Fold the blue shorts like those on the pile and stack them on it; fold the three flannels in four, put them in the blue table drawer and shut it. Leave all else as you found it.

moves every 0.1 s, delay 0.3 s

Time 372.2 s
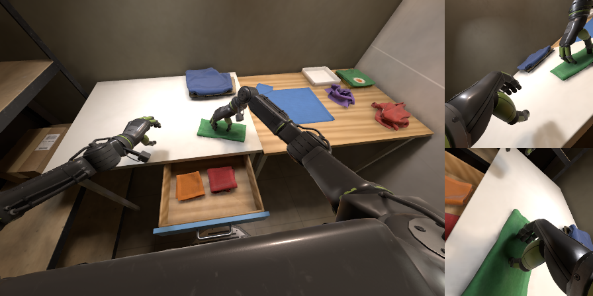C555 R500640379500600500402500520048t515515625i521578626m504578625r487579622l472581609e563593313 L432618350511586549482550415052t515487624i521419625m504420625r487419621l472417610e371578250 E492555

Ri501501500
R501502499i501501499m500501500 L501499500
Rt500501499
hold
L501499500
hold
L501499500
Ri500501501m500502501
Rt500501501
hold
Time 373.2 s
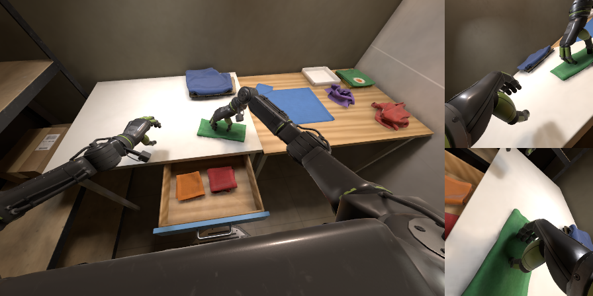C555 R499641379500600500402500520048t515515624i521578625m504578625r487579622l472581609e562593313 L432618351511586549482550416052t515487624i521419625m504420625r487419621l472417610e372578250 E492555

Rt500505500i500498500m500499500r500494500l500494500
Rt501513498i500494499m500497499
Rt501520496i500489498m500494499r500495500l500495500
Rr500496500l500497500
Rt501514497i500490499m500494500r500495500l500496500
Rt500505500i500495500r500495500l500495500
Rt500503500i500495500m500496500r500495500l500495500
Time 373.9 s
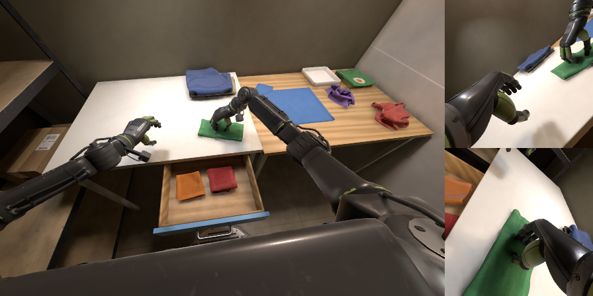C555 R499641379500600500402500519024t516532621i521569624m504573624r487573622l473574609e563593313 L432618351511586549482550416052t515487624i521419625m504420625r487419621l472417610e372578250 E492555

Rt500500501m500497500r500495500l500495500
Rt500501500i500496500m500496500r500495500l500496500
Rt500500501l500496500
Rt500506499i499494499m500496500r500497500
Rt500507498m500496500r500497500l500497500
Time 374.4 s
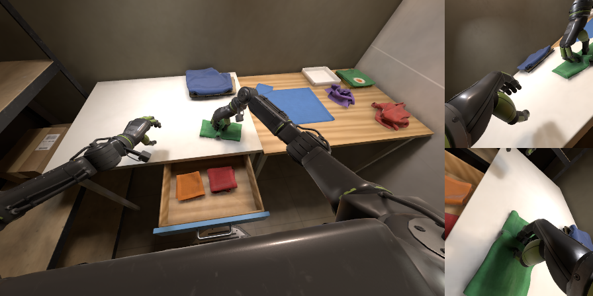C555 R499641379500600500402500519013t516537622i521564624m504566624r487565622l473567609e563593313 L432618351511586549482550416052t515487624i521419625m504420625r487419621l472417610e372578250 E492555

Rt501514494i499490497m500494499r500497500l500497500
Rt501513495i500490497r500497500
Rt502517493i500488496m500494498l500498500
Rt502518492i500487496m500494498
Rt502519492m500494498r500499500l500498500
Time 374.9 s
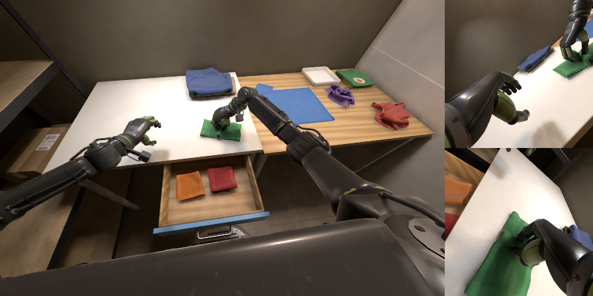C555 R499641379500600500402500519007t516540621i521561624m504562624r487560622l473562609e562593313 L432618351511586549482550416052t515487624i521419625m504420625r487419621l472417610e372578250 E492555

Ri500486496m500494498r500499500
Rm500493498r500498500
Rt502520491i499485495m501492498r500498500l500498500
Rr500498500
Rt502521491i499485495
Rr500498500
Ri499484494m500492497l500499500
Rt502522490
hold
hold
R502502499
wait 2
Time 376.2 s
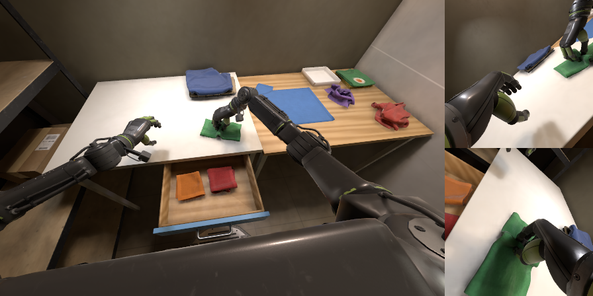C555 R499641379500600500402500519005t516540622i520561625m504560625r487556622l473557609e562593313 L432618351511586549482550416052t515487624i521419625m504420625r487419621l472417610e372578250 E492555

R502500499
R502497499l500499500
R502494499
R502492499m500491497r500499499
R501489499i500483494
R501487499r500499500
R501486499
R501485499t502523490r500499500l500499500
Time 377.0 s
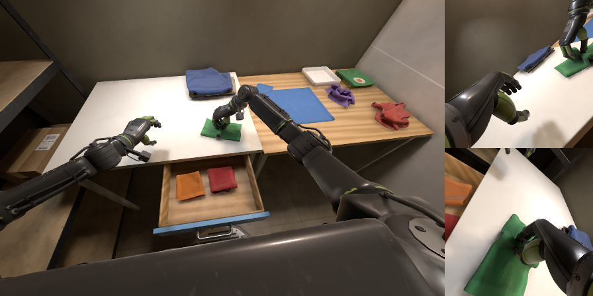C555 R500638378500600500402500519005t516540622i520561625m503560625r487555622l473556609e563593313 L432618351511586549482550415052t515487624i521419625m504420625r487419621l472417610e372578250 E492555

R501484499
R501483499m501491496
R501482499t502523489i498482493r500499500
R501481499500498500500
R501479499500497500500
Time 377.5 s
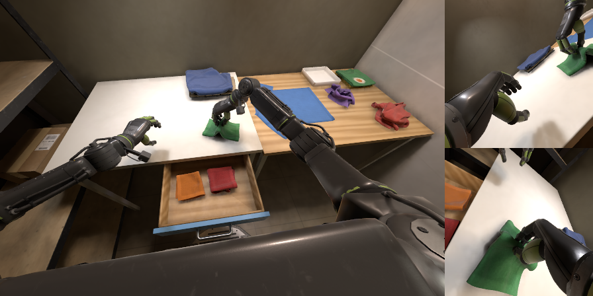C555 R500631378500600500402500519005t516540623i522561626m503560625r487554622l473555609e564591314 L432618351511586549482550415052t515487624i521419625m504420625r487419621l472417610e372578250 E492555

R502478498500497500500
R503477497500497501500
R503478497500497501500
R503480497500496500500
R503482497500496500500
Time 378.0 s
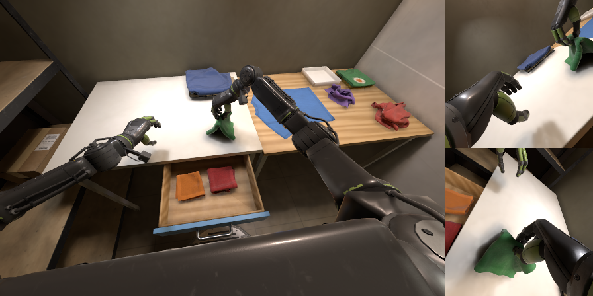C555 R500619378500600500401500515005t516540622i520561625m503560625r487553622l473555609e565586316 L432618351511586549482550415052t515487624i521419625m504420625r487419621l472417610e372578250 E492555

R504484496499495500500e501489504
R505486495500493500500
R505487494500493500500
R505489492500494500500t502523489
R506490492500494500500
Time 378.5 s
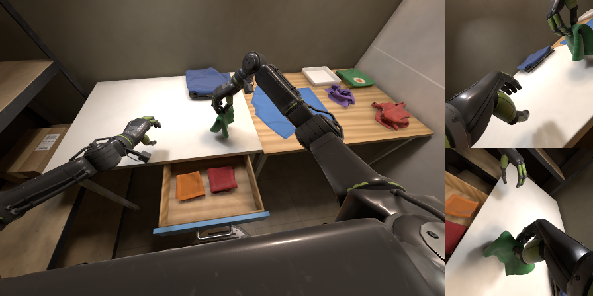C555 R502610376500600500400500505004t516541622i520561625m503559625r487553622l473555609e566581318 L432618351511586549482550416052t515487624i521419625m504420625r487419621l472417610e372578250 E492555

R506491492500494500500
R505492493500495500500
R505494493499496500500
R505495494499496500500
R504496495500497500500
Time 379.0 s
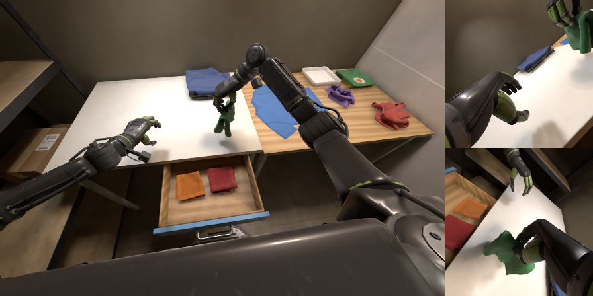C555 R504605373500600500400500494004t517541623i520561625m504559625r487553622l473555609e568579319 L432618351511586549482550415052t515487624i521419625m504420625r487419621l472417610e372578250 E492555

hold
R501499498
hold
hold
hold
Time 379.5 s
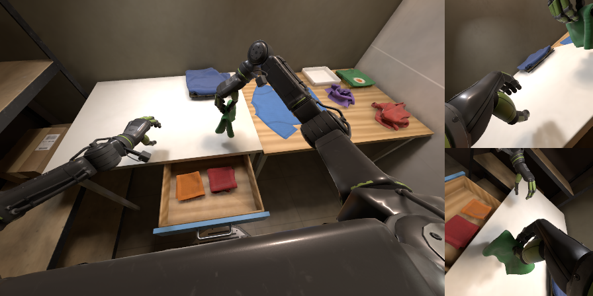C555 R505604371500600500400500490004t517541623i519561625m504559625r487553622l473555609e569579318 L432618351511586549482550416052t515487624i521419625m504420625r487419621l472417610e372578250 E492555

hold
R502499499
hold
hold
hold
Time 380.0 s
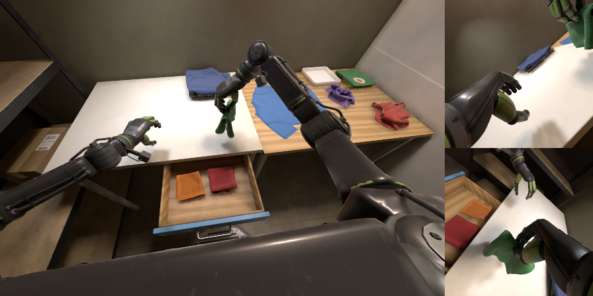C555 R505604371501600500400501490004t517541623i519561625m504559625r487553622l473555609e569579318 L432618351511586549482550416052t515487624i521419625m504420625r487419621l472417610e372578250 E492555

hold
hold
hold
hold
hold
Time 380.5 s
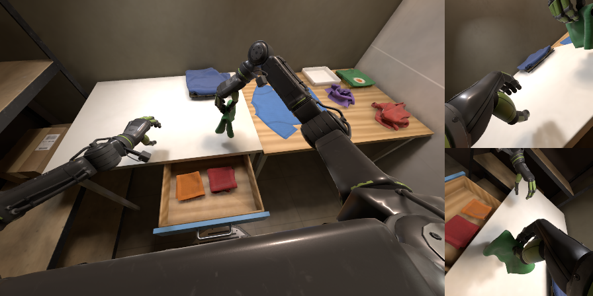C555 R505604371501600500400500490004t517541623i519561625m504559625r487553622l473555609e569579318 L432618351511586549482550415052t515487624i521419625m504420625r487419621l472417610e372578250 E492555

hold
hold
hold
hold
hold
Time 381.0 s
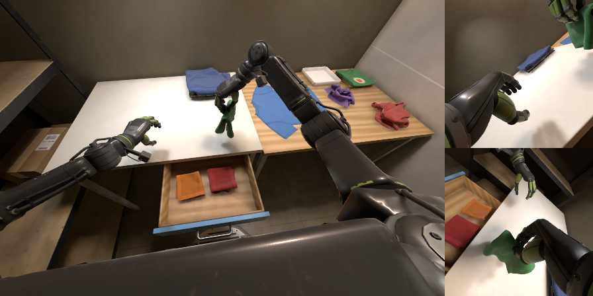C555 R505604371501600500400501490004t517541623i519561625m504559625r487553622l473555609e569579318 L432618351511586549482550415052t515487624i521419625m504420625r487419621l472417610e372578250 E492555

B498499500
B491497500
B478492500
B465487500
B454483500
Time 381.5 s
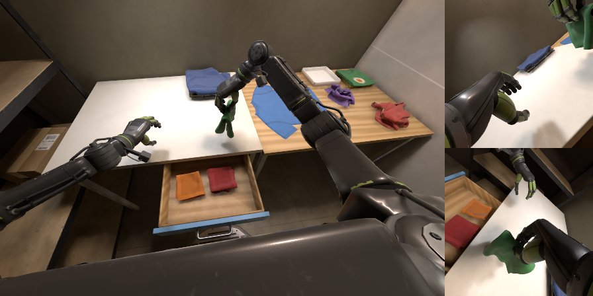C555 R505604370501600500400501490004t517541623i519561625m504559625r487553622l473555609e569579318 L432618351511587549482550415052t515487624i521419625m504420625r487419621l472417610e372578250 E492555

B447481501
B444480501
B446481500
B451483500
B459485500
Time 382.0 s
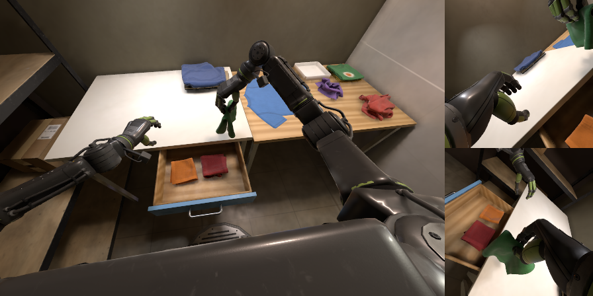C555 R506604370500600500400500490004t517541623i519561625m504559625r487553622l473555609e568579321 L432618350511586549482550416052t515487624i521419625m504420625r487419621l472417610e370578253 E492555

B469489500
B482493500
hold
hold
L498502503499500500500
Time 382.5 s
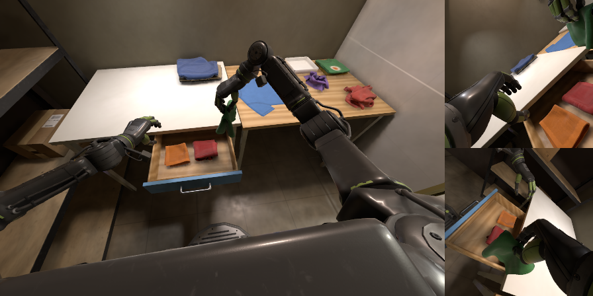C555 R505604372500600500400500490004t517541623i519561625m504559625r487553622l473555609e567579321 L432618352511586549482550416052t515487624i521419625m504420625r487419621l472417610e370579253 E492555

hold
hold
hold
L502498498
hold
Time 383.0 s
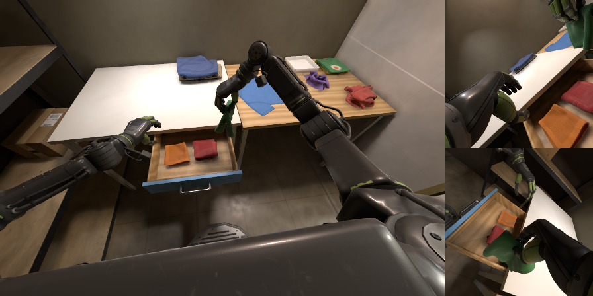C555 R505604370501600500400501490004t517541623i519561625m504559625r487553622l473555609e569579318 L432618351511587548482550415052t515487624i521419625m504420625r487419621l472417610e372578250 E492555

hold
hold
hold
hold
R502503499e499504500 L501503499e500505501
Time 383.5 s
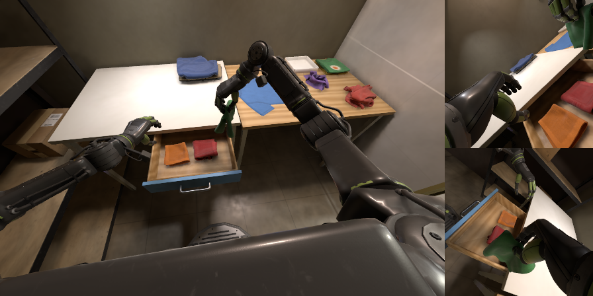C555 R505604371501600500400500490004t517541623i519561625m504559625r487553622l473555609e569579318 L432618351511587549482550415052t515487624i521419625m504420625r487419621l472417610e372578250 E492555

R501512499e499512500 L501511499e500513501
R501520499e499519500 L501519499e501520501
R501523499e499522500 L501523499e501523500
R501523499e499522500 L501524499e501523501
R501521499e499521500 L501521499e501522501
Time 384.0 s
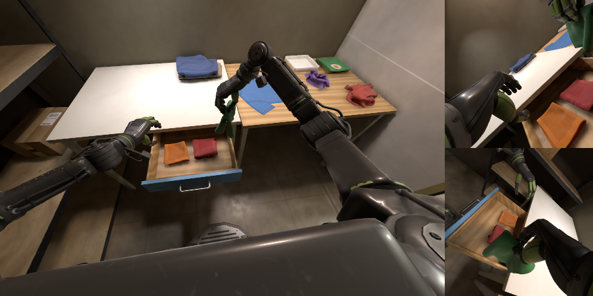C555 R505605371501600500400501490004t517541623i519561625m504559625r487553622l473555609e569579318 L432619351511587549482550415052t515487624i521419625m504420625r487419621l472417610e372579250 E492555

R501514499e499517501 L500514499e500518501
R501506499e499510502 L501506499e499511501
hold
hold
hold
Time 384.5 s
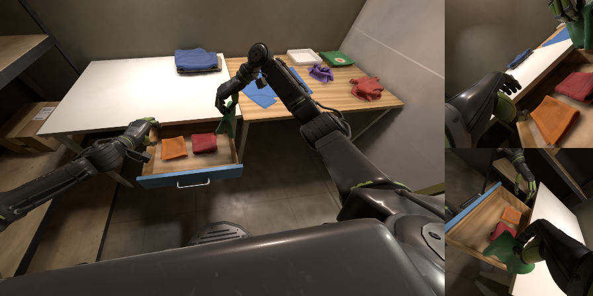C555 R505604371501600500400501490004t517541623i519561625m504559625r487553622l473555609e569579318 L432618351511587549482550415052t515487624i521419625m504420625r487419621l472417610e372578250 E492555

hold
hold
hold
hold
hold
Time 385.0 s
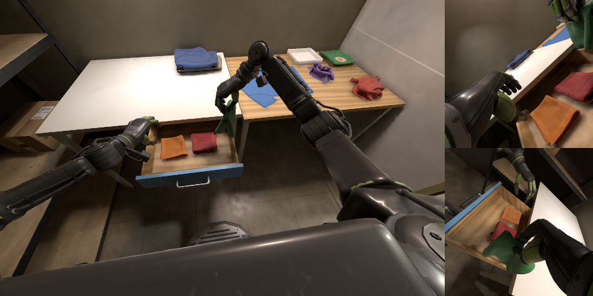C555 R505604371501600500400501490004t517541623i519561625m504559625r487553622l473555609e569579319 L432618351511587549482550415052t515487624i521419625m504420625r487419621l472417610e372578250 E492555

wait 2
R504499497500499500500 L504499500t500501500i500499500m500499500r500499500
R508499496500498500500 L507499501t500502500i500498500m500498500r500498500l501498500
R512499495500498500500 L510499502
R514499494500497499500 L512499502t500503500i500497500m500497500r500497500l500497500
R515499492500497499500 L513499502499500500500i500498500
R516499491500496499500 L514499503t500504500i500497500m500496500r500497500l500497500
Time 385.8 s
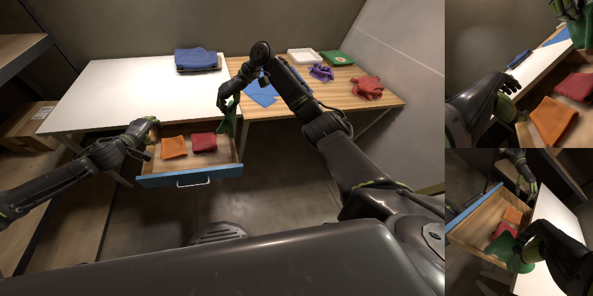C555 R507604370501600500401501489004t517541623i519561625m504559625r487553622l473555609e570579318 L434618351511587549482550415055t515488624i521418625m504418625r487418621l472415610e372579251 E492555

R518500491500496499500 L517500503
R517500490500496499500 L518501503t500504500i500496500m500496500r500496500l500497499
R518500489500495499500 L519502503499500501500
R518500489500495499500 L520502504t500504500i500496500m500496500r500496500l500496499
R517501488500495499500 L521501504i500497500r500497500
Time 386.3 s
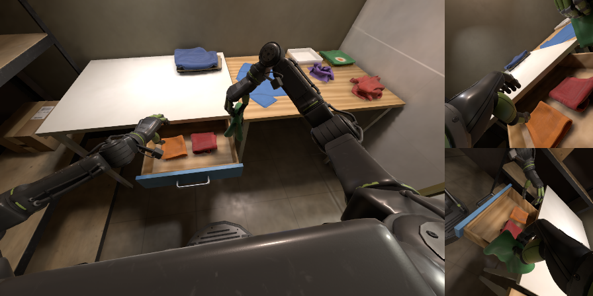C555 R516604366503600500402503482004t517540623i519561625m504559625r487553622l473555609e576580316 L442619353511587548482549415063t515492624i521414625m504414625r487414621l472411609e375583257 E492555

R516501487499494499500 L522502504t501505500i500495500m500496500r500495500l500497499
R514501487500494499500 L524503503499500500500m500497500e514508517
R513502487500495498500 L525503503t500505500i500496500m500495500r500496500l500496498
R512505487500495497500 L525503504r500497500
R511507488500495496500 L526506503t500504500i500496500m500496500r500496500l500496498
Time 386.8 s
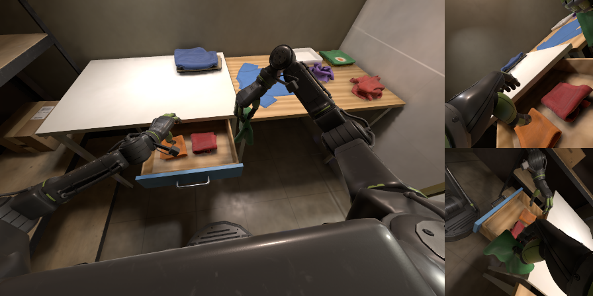C555 R525605359505600501404505471004t518540623i519561625m504558625r487553622l473555609e585582312 L454621356510588546481547414076t515499624i521407625m504408625r487407622l472406608e383590266 E492555

R509510488499496496500 L529507503
R508512488499496496500 L530508504t500504500i500496500m500496500r500496500l499494497
R507512489500496496500 L531509504e524512516
R506512489500496497500 L529510503t500504500i500497500m500496500r500496500l499494497
R505512490500497497500 L525510503t500502500
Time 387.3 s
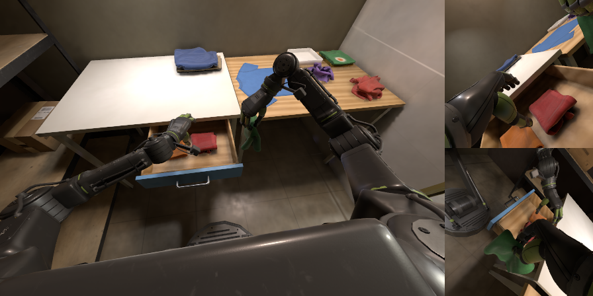C555 R531610353511599501407510464004t518540623i519561625m504558625r487553622l473555609e588584309 L468624358510588546481547414087t515504624i521402625m504403625r487402622l473405607e392596273 E492555

R503510491500497498500 L522511502t500502500i500497500m500497500r500497500l499494497
R502508493500498498500 L516511501
R502507494500498498500 L510510501t500501500
L506509501
L504509502t500501500m500499500
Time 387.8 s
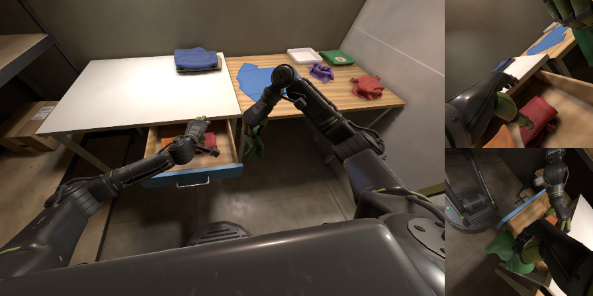C555 R534617348516599502411515458004t518540623i519561625m504558625r487553622l473555609e591587306 L482631360510588546481547414096t515509624i521397625m504397625r487396622l472399604e405603279 E492555

L502509502
R499499499 L501508502
L501507502
L501506501r500499500l500498499
L500505501
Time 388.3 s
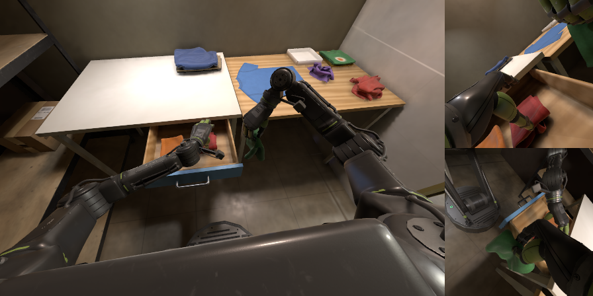C555 R534618347517598502411516457004t518540623i519561625m504558625r487553622l473555609e591587306 L485637362510588546481547414096t515510624i521398626m504396625r487396622l472399604e409606279 E492555

L499504501
hold
hold
hold
L500499499
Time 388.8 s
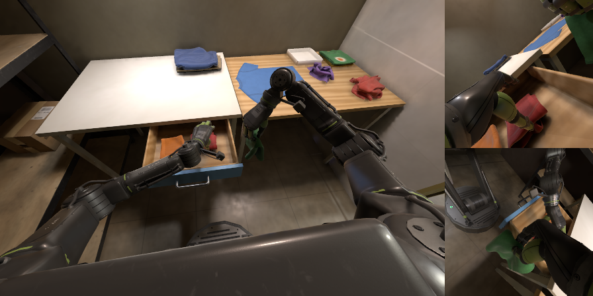C555 R534618347517599502411516457004t518540623i519561625m504558625r487553622l473555609e591587306 L485640363510588546481547414096t515510624i521398626m504396625r487395622l472397603e410607278 E492555

hold
R499499499
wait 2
R499498499
hold
R499499499501500500500 L499499499
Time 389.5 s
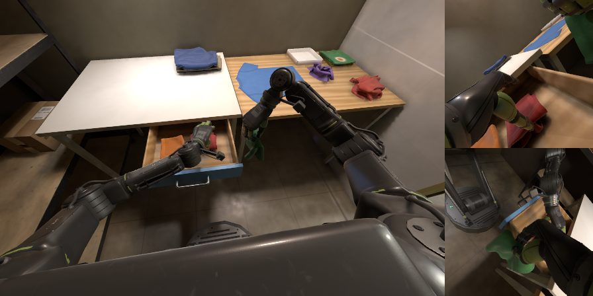C555 R534618347517599502411516457004t518540623i519561625m504558625r487553622l473555609e591587306 L485640363510588546481547414096t515510624i521398626m504396625r487395622l472397603e410607279 E492555

L496502499e496497501
L493506498
L492507498
L493507498
L494506499
L496506499
L498506500
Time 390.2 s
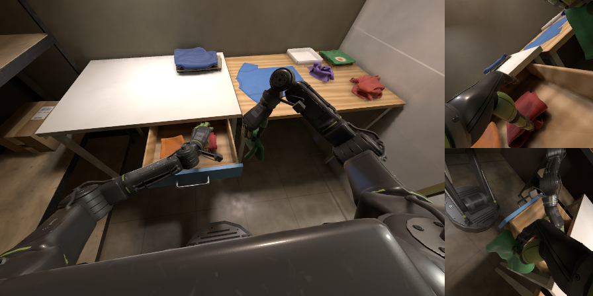C555 R534618347517598502411517457004t518540623i519561625m504558625r487553622l473555609e591587305 L483642362510588546481547414096t515510624i521398626m504396625r487395622l472397603e408606278 E492555

L499505502
L498504504
L498504504
L499503503
L500502502
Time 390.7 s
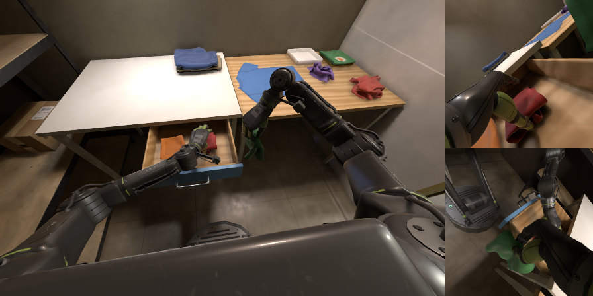C555 R534618347517598502411517457004t518540623i519561625m504558625r487553622l473555609e591587306 L481646363510588546481547414096t515510624i521398626m504396625r487395622l472397603e408608276 E492555

L501501501
L503500501
L505500501
L506499501
L507499501
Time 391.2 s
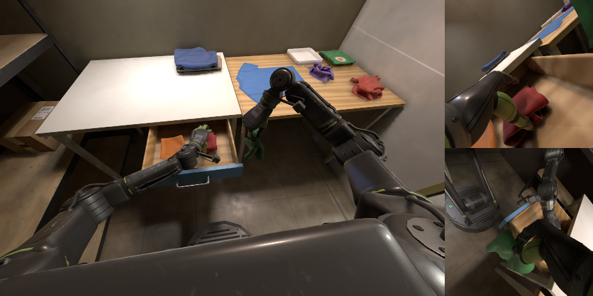C555 R534618347517598502411517457004t518540623i519561625m504558625r487553622l473555609e591587306 L481648365510588546481547414096t515510624i521398626m504396625r487395622l472397603e410608277 E492555

L507499501
L507500501
L507500501
L507500501
L507500501
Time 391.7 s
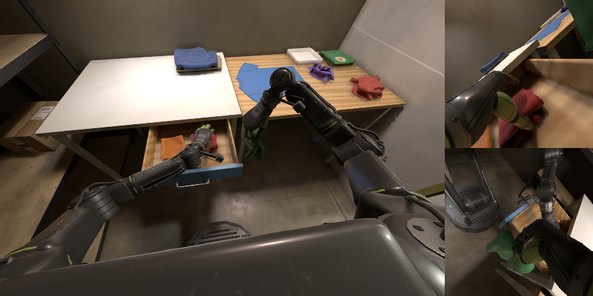C555 R534618347517598502411517457004t518540623i519561625m504558625r487553622l473555609e591587305 L484648366510588546481547414096t515510624i521398626m504396625r487395622l472397603e413609278 E492555

L507501501
L506501501t501500500
L507500500
L507500500
L507501501t502501500e506499505
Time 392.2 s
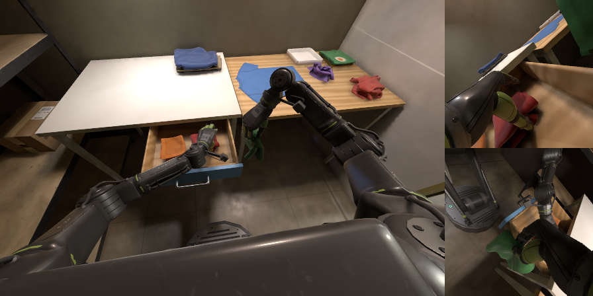C555 R534618347517598502411517457004t518540623i519561625m504558625r487553622l473555609e591587306 L489649367510588546481547414096t514510624i521398626m504396625r487395622l472397603e417610279 E492555

L507501500
L507501500t503501500
L507501500
L506501500t504501500
L505501499
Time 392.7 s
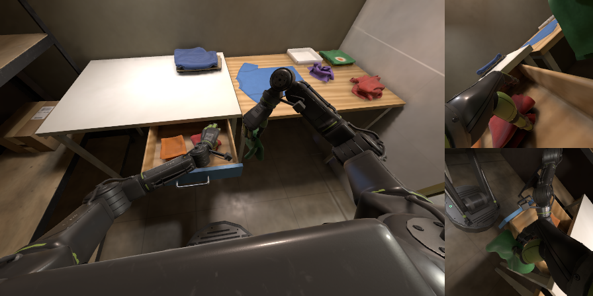C555 R534618347517598502411517457004t518540623i519561625m504558625r487553622l473555609e591587306 L492649367510588546481547414096t513510624i521398626m504396625r487395622l472397603e420609281 E492555

L504499496t504501500
L503497494t504501500
L502494492
L502491491t500501500
L501490492t498500500
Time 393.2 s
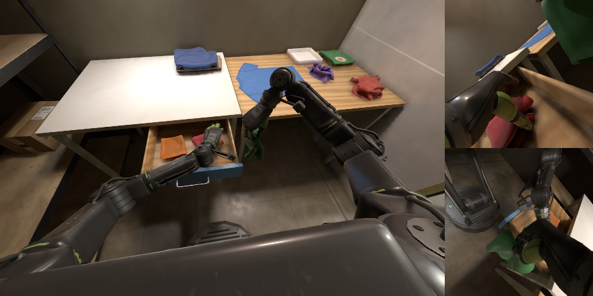C555 R534618347517598502411516457004t518540623i519561625m504558625r487553622l473555609e591587306 L496649367510588546481547414096t515510624i521398626m504396625r487395622l472397603e422610282 E492555

L500490493
L498489494
L497489495
L494488496
L493487496
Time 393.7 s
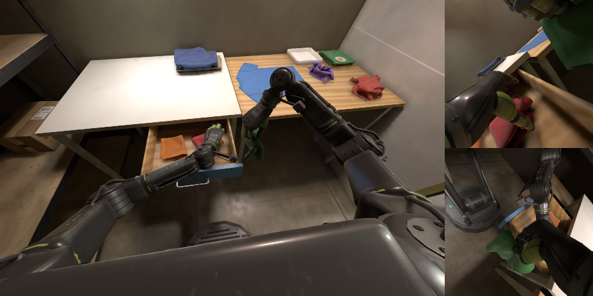C555 R534618347517599502411516457004t518540623i519561625m504558625r487553622l473555609e591587306 L497645363510588546481547414096t516511624i521398626m504396625r487395622l472397603e420610281 E492555

L492486496
L490487497e489492503
L493492498e493493503
Le498497501
hold
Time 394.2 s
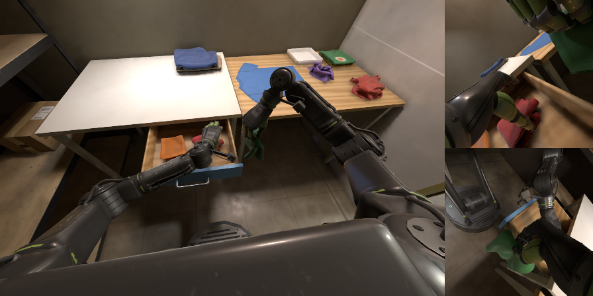C555 R534618347517599502411516457004t518540623i519561625m504558625r487553622l473555609e591587306 L493638361510588546481547414096t516511624i521398626m504396625r487395622l472397603e415608281 E492555

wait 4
L499498499
hold
hold
L499499499
hold
hold
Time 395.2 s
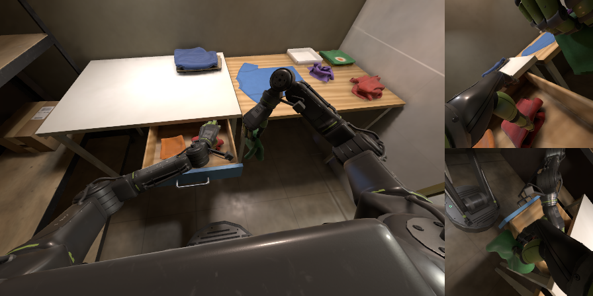C555 R534618347517598502411516457004t518540623i519561625m504558625r487553622l473555609e591587305 L492637361510588546481547414096t516511624i521398626m504396625r487395622l472397603e415607281 E492555

L494499498t500497501i500499500m500501500r500504500l500503502
L489499497t500489503i500503501m500503500r500506500l500504502
L487500497t499495501i500503500m500505500
L487500498t499491500i500509500m500510500r500505500l500506503
L488500499t500498500i500499500m500501500r500502500l500502501
L489501498t500489501i500503500m500502500r500503500l500502501
L490501498t500495499i500505499m500505500r500505500l501504502
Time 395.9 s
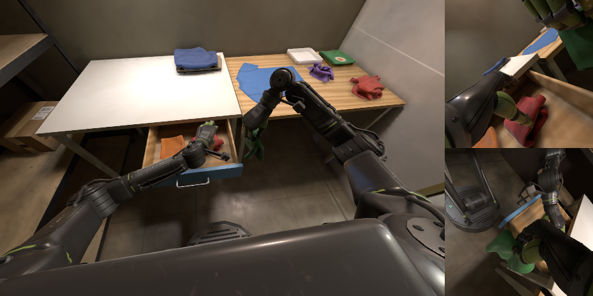C555 R534618347517599502411516457004t518540623i519561625m504558625r487553622l473555609e591587305 L488637360510588546481547414088t515503626i521401626m504399625r487401622l472401605e412607279 E492555

L491501499t500495499i500506499m500511500r500510500l500505502
L491502499t500496499i500502498m500512500r500511500
L492502498t500495500i500505499m500509500r500509500l500508501
L493502499t500498500i500509500l500506501
L493502499t500498500i500510500m500505500r500505500l500505500
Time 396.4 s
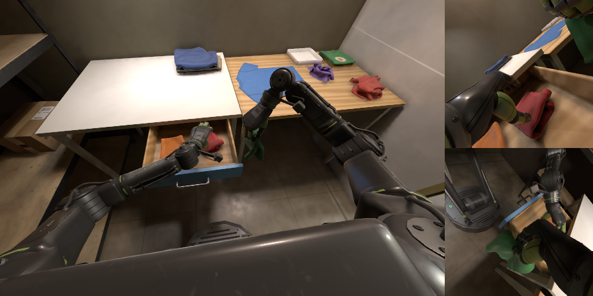C555 R534618347517598502411517457004t518540623i519561625m504558625r487553622l473555609e591587305 L483638360510588546481547414068t515493625i521409626m504411625r487411622l472408608e407606277 E492555

L493504500i500503500l500503500
L494505501t500498500i500503500m500502500l500503500
L495507502t500497500
L495508503t500497500
L497509502t500496499i500502499m500502499
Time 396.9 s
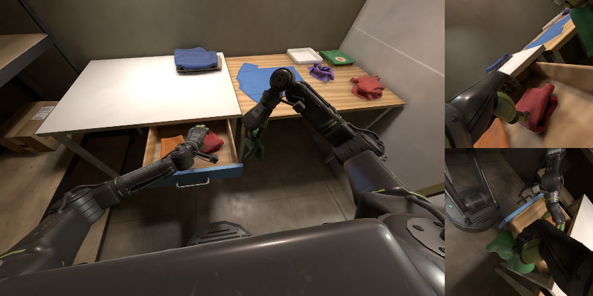C555 R534618347517598502411517457004t518540623i519561625m504558625r487553622l473555609e591587306 L479640360510588546481547414055t515489625i521419626m504420625r487420622l473417609e405606275 E492555

L498508501t500499500i500500499m500500499
L499508500m500499500
L499507500t500501500i500499500e501500501
L499507500m500500501
L499506500
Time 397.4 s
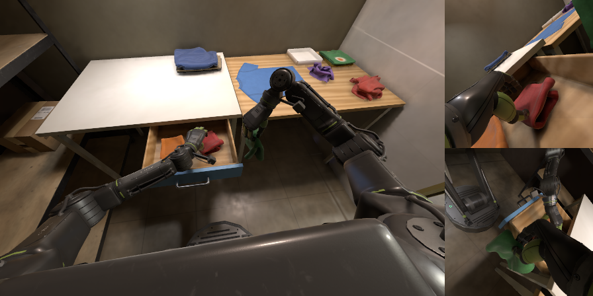C555 R534618347517598502411517457004t518540623i519561625m504558625r487553622l473555609e591587305 L477646362510588546481547414049t515485625i521421625m504421625r487420622l472418609e405608273 E492555

L500504499
L499502499
L499502500
L498501501
L497500502
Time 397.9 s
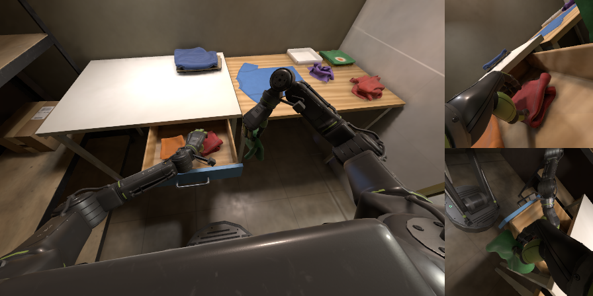C555 R534618347517598502411517457004t518540623i519561625m504558625r487553622l473555609e591587306 L477649362510588546481547414049t515485624i521421625m504421626r487420622l472418609e406608273 E492555

L496500504t499502500
L495500506
L495500507t499503500
L494500507
L494500508t498502500
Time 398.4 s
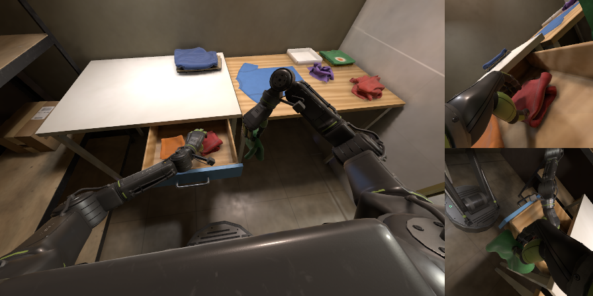C555 R534618347517598502411517457004t518540623i519561625m504558625r487553622l473555609e591587306 L476649364510588546481547414049t516485624i521421625m504421626r487420622l472418609e406608274 E492555

L494500508
L495500507
L495501507
L496500506
L496500503
